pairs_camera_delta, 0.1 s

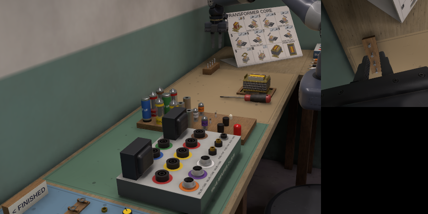R 288 -315 1837, 6 93 37, 92 9 -39, 24. Base. Camera 1329, -7 -93 -37

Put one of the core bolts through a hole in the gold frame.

position x=-5 y=+8 z=+21 rotation rx=+0.3 ry=+3.1 rz=+1.7 | base forward=+0 left=+0 turn_left=+0.0
